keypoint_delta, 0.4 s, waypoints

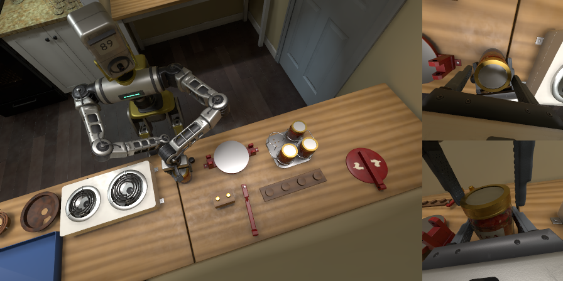R -226 962 287, 52 21 -83, -85 0 -53, 77. L -230 909 293, 0 100 0, -98 0 -18, 88. Base. Camera 1030, -8 89 44, 100 9 0

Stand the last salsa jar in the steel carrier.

R500500500486500491514500508 L500500500529500499471500500 B500500500
